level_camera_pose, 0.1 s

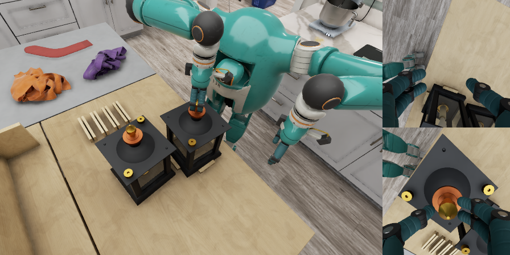R 53 468 450, 0 100 0, -18 0 -98, 33, tips 0 -26 145, 12 24 147, -12 25 147. L 282 503 301, 0 100 0, -53 0 -85, 59, tips 0 38 145, 12 -38 147, -12 -37 147. Base. Camera 770, 5 80 59, 100 -7 0
R513617362500600500482500402033t500500500i500500500m500500500 L571626325500600500447500415059t500500500i500500500m500500500 B500500500

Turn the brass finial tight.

R513617362500600500527500404033 Lt500501500i500499500
